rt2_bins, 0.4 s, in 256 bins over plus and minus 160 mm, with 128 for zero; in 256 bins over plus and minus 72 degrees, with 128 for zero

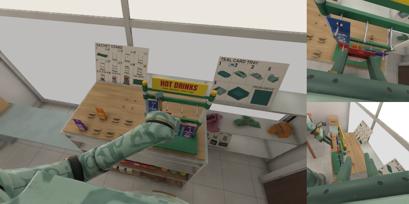R 460 -384 584, 38 84 -40, 90 -22 39, 31. L 396 36 302, 63 0 -78, 0 -100 0, 47. Base. Head 12 50. Camera 90 15 774, 63 13 -77, 21 -98 0

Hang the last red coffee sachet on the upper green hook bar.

0 128 128 128 128 128 128 182 128 126 129 127 127 128 158 128 128 128 128 128
